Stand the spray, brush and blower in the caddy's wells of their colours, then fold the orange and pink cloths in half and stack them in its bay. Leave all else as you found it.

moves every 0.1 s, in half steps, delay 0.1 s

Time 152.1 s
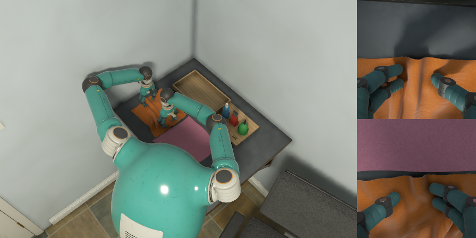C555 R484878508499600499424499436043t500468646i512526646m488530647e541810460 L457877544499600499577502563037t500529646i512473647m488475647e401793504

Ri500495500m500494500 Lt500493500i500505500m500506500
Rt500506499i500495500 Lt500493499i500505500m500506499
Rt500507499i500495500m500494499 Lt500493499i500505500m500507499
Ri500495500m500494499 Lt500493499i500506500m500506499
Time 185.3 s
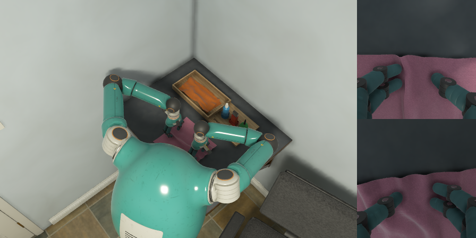C555 R523878460498600499421498439037t500474646i512530647m488524647e596817437 L492877493499600499580501561038t500528646i512472647m488473647e423798510

Rt500519493i500480495m500486495 Lt500482494i500515496m500516496
R504504503t500520493i500478495m500484496 Lt500477491i500519494m500520494
Rt500514495i500484496m500488497 Lt500484494i500516496m500517495
Rt500505499m500494499 Lt500492498m500509498
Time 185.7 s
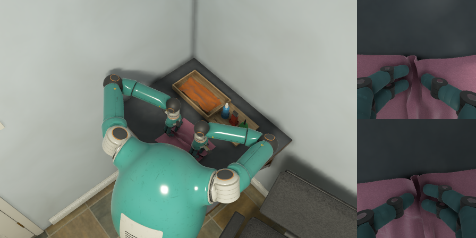C555 R524878461498600499421498439005t500491640i512514643m488512643e596817437 L492878493498600499580502560009t500511641i512485644m488486644e423799510

Rt500499503i500498501m500499501 L500498500t500501502i500502501m500502501
Rt500496504i500502502m500501502 Lt500503504i500499502m500500502
Rt500494504i500503502m500503502 Lt500504504m500499502
Rt500495503i500503502m500502502 Lt500504503i500498502m500498502
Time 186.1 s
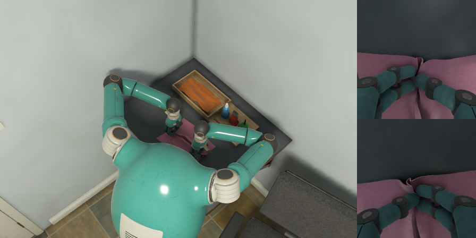C555 R524878461498600499421498439000t500494640i512508643m488508643e596817437 L492878493498600499580502560000t500507641i512490643m488491644e423799510

Rt500496503m500502502
Rt500496502i500502502m500502502 Lt500503501
Li500499501m500499501
Rt500498501 Lt500503501i500498501m500498501
hold
Ri500502501m500502501
Rt500498501 Lt500502502
R500502498t500504499i500498500m500498500 Lt500497500i500502500m500502500
R501502496t500511495i500493497m500492497 L498502502t500490496i500507497m500507497
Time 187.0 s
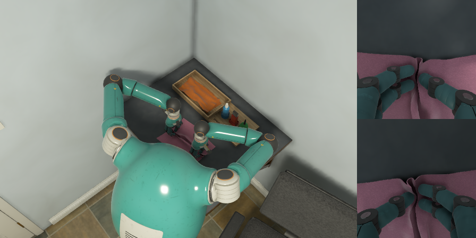C555 R524878461498600500421498439005t500488644i512511645m488510646e596817437 L492878493499600499580502560005t500512644i512489645m488490645e423798510

Rt500517491i500487494m500487494 L498502502t500483491i500514494m500514494
Rt500516492i500487495m500487494 Lt500484492i500513495
R500500500t500514493i500488495 Lm500512495
hold
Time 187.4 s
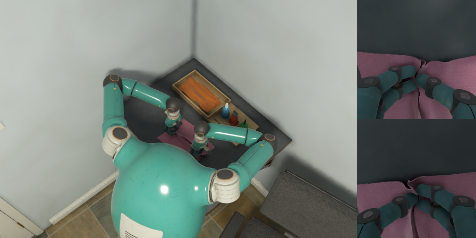C555 R524878460498600499421498439000t500493642i512508645m488507645e596817437 L492878493499600499580502560000t500507643i512491645m488493645e423798510

Li500513495m500512495
Rt500514493 Lt500485492
Li500513494
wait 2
Lm500512494
Rm500488495
hold
R498492500 L502492502
R496480499500500498500 L504478503500500498500
R494468499501500496500i500488495m500488494 L506466501503500496500
R494460499t500514492 L506460499m500512495
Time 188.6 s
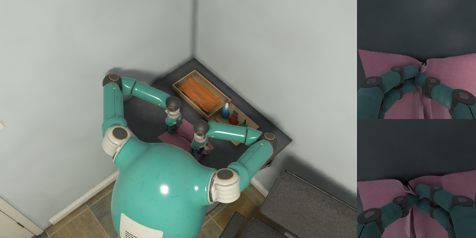C555 R523875460499600500421499439000t500494643i512507645m488506645e596816438 L493875494499600499580501561000t500506643i512495644m488494644e423797510

R494450499 L508450501e504466501
R496438499 L508438501
R494428499 L508430501t500486493
R494426499 L506428501
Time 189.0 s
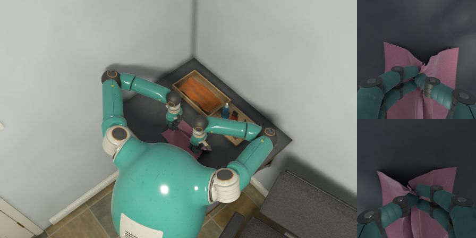C555 R522863460500600500421500439000t500494643i512507645m488506645e595810440 L494863494500600500580500561000t500506643i512495644m488494645e423791510

R495428505e496450514 L503428505
R496430512500500500500 L502428510t500485492
R497440530502500498500 L499440530500498498500m500513494
R495458556503500496500 L495458556503498496500i500511495
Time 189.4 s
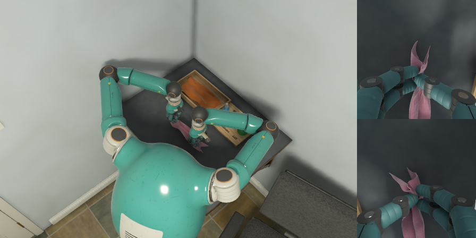C555 R521848462500600500421500439000t500494643i512507645m488506645e594800443 L495847495500600500580500560000t500506643i512495644m488493645e422783510

R494474580505500495500 L492474580505500495500
R493486596505498493500 L489486595505500495500
R492492604505498493500 L490492604505498493500e479498495
R492494606507498493500 L490494604507498493500e483496495
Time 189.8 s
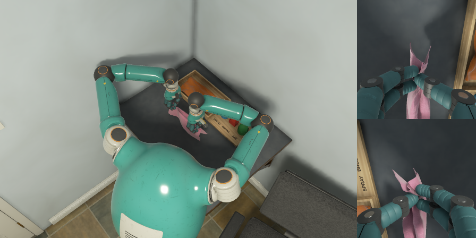C555 R520843479504600503421505438000t500494643i512507645m488506645e588794448 L493842513504600503579495561000t500506643i512495644m488493645e417780508

R492494606507498493500 L490494604507498493500
R492492606509498491500 L490492604507498493500
R493494598507500493500 L491494598507500493500
R495494588507500493500 L493496586507500493500
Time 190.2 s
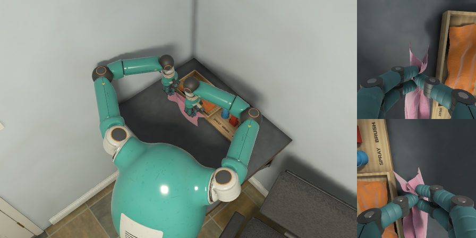C555 R518841502510599507423512438000t500494643i512507645m488506645e576791455 L491841535509599507578488562000t500506643i512495644m488493645e415781508

R495496570 L494496568505498495500
R496498550505498497500 L497496548503500496500
R499500530 L498498528503500496500
hold
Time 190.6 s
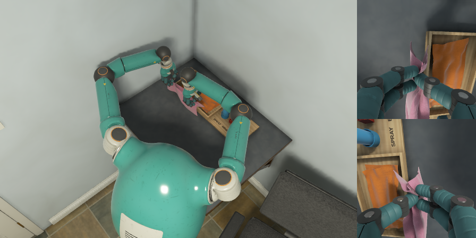C555 R517840515513599510423516438000t500494643i512507645m488506645e566789459 L490840549513599509577484561000t500506643i512495644m488493645e416782508

R500500502502500498500
hold
L500500500
hold
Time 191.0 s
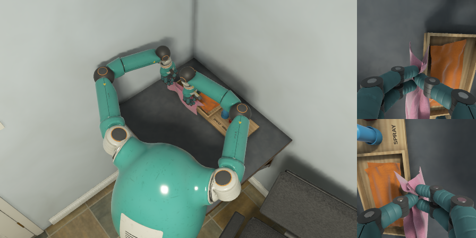C555 R517840516514598511423517438000t500494643i512507645m488506645e565789459 L490840549514599510577483562000t500506643i512495644m488493645e416782508

hold
hold
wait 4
R515498510505500497500 L516498513505500497500
R533498525507500493500 L535498526509498493500
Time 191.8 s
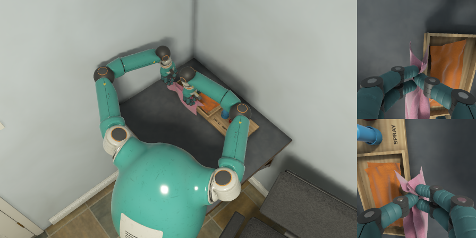C555 R517840516514598511423517438000t500494643i512507645m488506645e565789459 L490840549514599510577483562000t500506643i512495644m488493645e416782508

R554498543510500487500 L554498541512498488500
R568498555513500484500 L568498555515500484500
R579496563517500480500 L577496563515500480500
R585496566517500478500 L585496566517500478500
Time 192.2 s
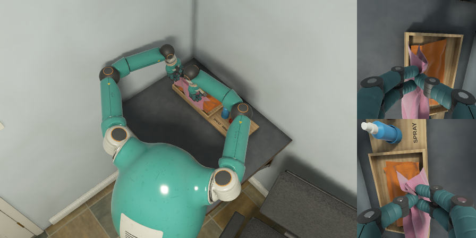C555 R528840524522596518425528440000t500494643i512507645m488506645e566787459 L501839558521596518575472560000t500506643i512495644m488493645e423784510

R585494566517500478500 L585496566517500478500
R579496563517500478500 L581498565517500478500
R568504555517500480500 L568504557517500480500
R556514545515500482500 L556514545517500482500
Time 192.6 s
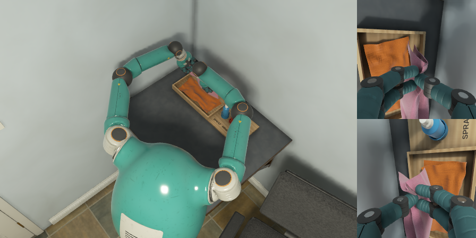C555 R546839539536588529431547444000t500494643i512507645m488506645e566786458 L519838572536589529569454556000t500506643i512495644m488494645e437789512

R543526535512500486500 L545524535512500486500
R533534525510500489500 L533534525510500489500
R509540507503500496500 L511540508505498495500
R485544490497500504500 L487544490498500502500
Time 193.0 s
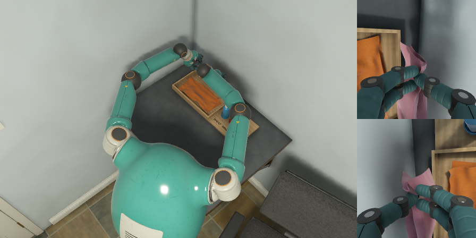C555 R557843547545581537437558449000t500494643i512507645m488506645e565790459 L529843580545582537564442551000t500506643i512495644m488494645e445795511

R469538479495500509500 L471538479493500509500
R466530472490500513500 L466530472490500513500e482494501
R464530468488500514500 L462530470490500515500
R462534468490500513500 L460534468490500513500
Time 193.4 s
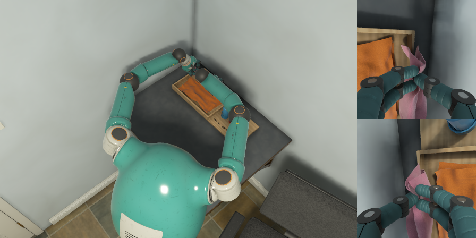C555 R552851543541585533434553447000t500494643i512507645m488506645e565794459 L525851577540585533566448554000t500506643i512495644m488494645e442797511

R464538470490500513500 L462540470488500512500
R467534475490500513500 L467532475490500513500
R471534477490500511500 L473532478490500511500
R473536478490500511500 L475536478490500511500
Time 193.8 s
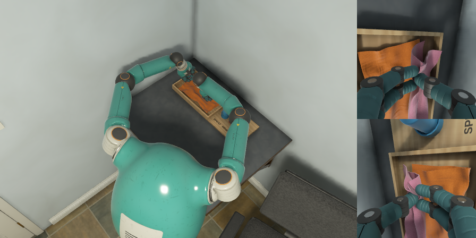C555 R544859537533591527429542443000t500494643i512507645m488506645e565797458 L517858570532591527571458557000t500506643i512495644m488493645e437797511

R476532482492500513500 L476534482490500513500
R482528487490500513500 L482528485490500513500
R486526488490500513500 L486526488490500513500
R486524488492500511500 L486524488492500511500
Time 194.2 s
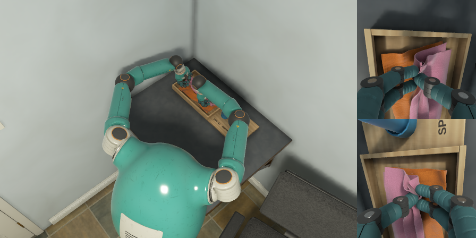C555 R539866533525595520426532441000t500494643i512507645m488506645e565801458 L512866566524595520574468560000t500506643i512495644m488493645e437799511

R491516493 L491516493495500505500
L496506497
hold
hold
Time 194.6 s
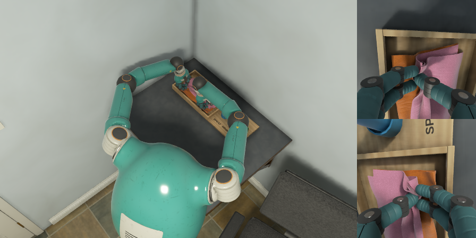C555 R537869531520596517425526440000t500494643i512507645m488506645e564803458 L509869564520597517575474561000t500506643i512495644m488493645e438800511

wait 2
R497498495495498503500 L496496497497500504500
R491496493491498509500 L491494493493500507500
R489494492490500511500 L489494490490500511500
R487494490490500511500 L487494490490500511500
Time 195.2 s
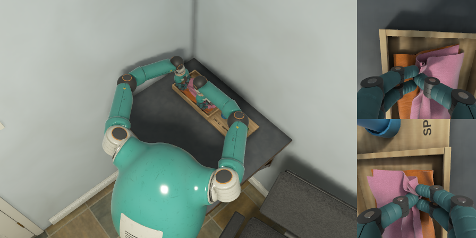C555 R536869530517598514425522438000t500494643i512507645m488506645e564803458 L509869564517597514576477561000t500506643i512495644m488493645e439799511

R489494490492500511500 L489494490492500511500
R491494493493500509500 L491496493493500509500
L495498495
hold
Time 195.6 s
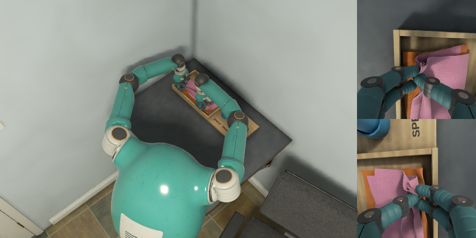C555 R533868528510599508423513437000t500494643i512507645m488506645e564803458 L506868561510599508577487563000t500506643i512495644m488493645e442798511

hold
hold
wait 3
R502498500t500514493 L502498502t500486492i500510495
R504496503t500506497i500496498m500496498 L504496503t500494496i500503498m500505497
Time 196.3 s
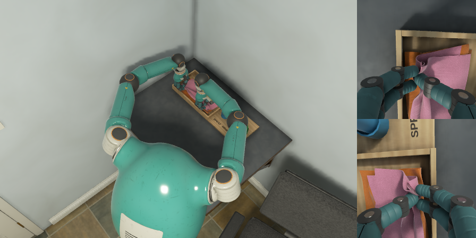C555 R533868528510599507423512437000t500494643i512507645m488506645e564803458 L506868561510599508577488563000t500506643i512495644m488493645e442798511

R505494505t500490501i500510501m500511501 L506494503t500510501i500488501m500490501
R505494505t500478503i500520502m500521502 L505492505t500522503i500478502m500480502
R505492505t500477503i500521502m500521502 L505492505t500523503i500478502m500478502
R505490505t500485502i500514501 L506490503i500486501m500486501
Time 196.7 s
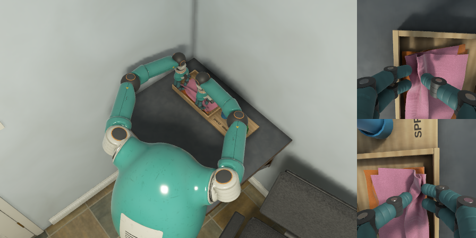C555 R534866529510599507423512437022t500480645i512519646m488519646e563802458 L507866562510599508577488563021t500520645i512481646m488482646e444798511

R506486503t500494500i500506500 L506486503t500506500
R504480503m500502500 L505480505
R504470503 L505472505
R504464503 L506462503
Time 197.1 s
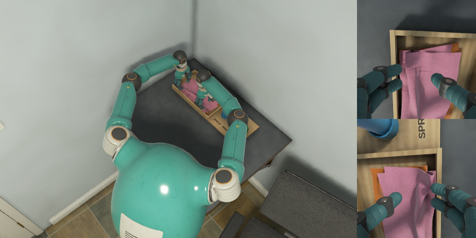C555 R535863530509599507423512437041t500471645i512528647m488528647e564801459 L508863563510599507577488563040t500529645i512472646m488472646e445796511

R504462503 L504462503
R504468503 L500468502
R502480502 L500480502
hold
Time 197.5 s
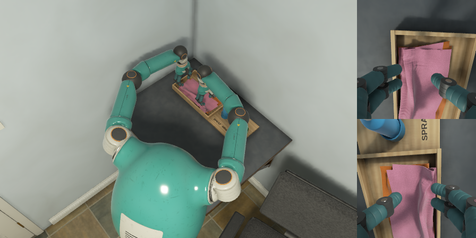C555 R536855530510599507423512437041t500471645i512528647m488528647e564797459 L508855564510599508577488563040t500529645i512472646m488472646e446793511

hold
R496486497500500502500 L499486496500500502500
R491468493497500504500 L493468491497500504500
R477458480497500504500 L477458480497500506500
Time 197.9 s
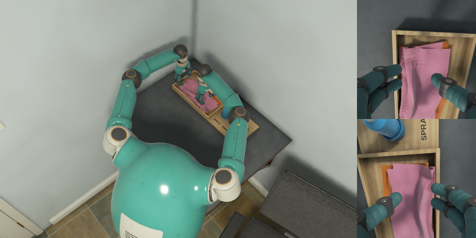C555 R535853530509599507423511437041t500471645i512528647m488528647e564796459 L508853563509599507577489563040t500529645i512472646m488472646e446792511

R459460465495500505500 L457460465495500505500
R443460453495500507500 L440460454493500507500
R435460450495500507500 L435460450493500507500
R439464450493500507500 L441464452495500507500
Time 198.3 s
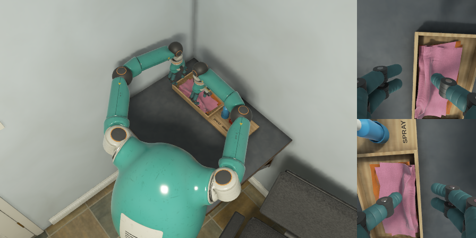C555 R526844522504600504423506437041t500471645i512528647m488528647e566792458 L498844555504600504577494563040t500529645i512472646m488472646e436786511

R450468458493500507500 L450470460495500507500
R462478470 L462476470
R475486480497500504500 L475484480495500503500
R485492490 L487492490
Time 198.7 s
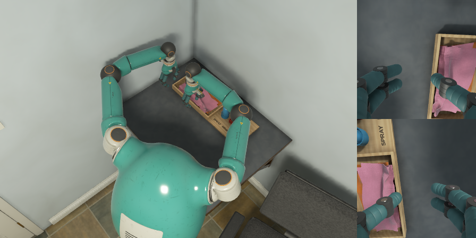C555 R516838514501600501423501437041t500471645i512528647m488528647e566789458 L488838547500600501578499563040t500529645i512472646m488472646e424782510

hold
hold
L500500500
hold
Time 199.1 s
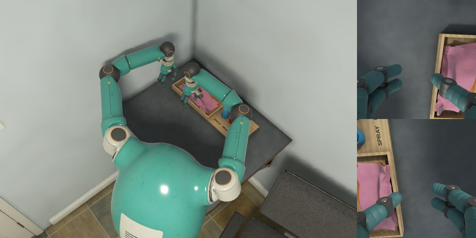C555 R515838513500600500423500437041t500471645i512528647m488528647e566789458 L487837546500600500578500563040t500529645i512472646m488472646e422781510

hold
hold
hold
hold
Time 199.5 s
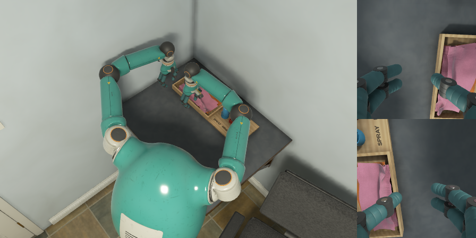C555 R514838513500600500423500437041t500471645i512528647m488528647e566789458 L487837546500600500578500563040t500529645i512472646m488472646e422781510

hold
hold
hold
hold
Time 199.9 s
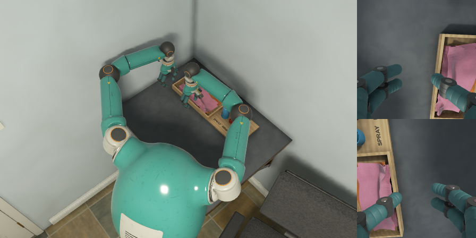C555 R514838513500600500423500437041t500471645i512528647m488528647e566789458 L487837546500600500578500563040t500529645i512472646m488472646e422781510

done
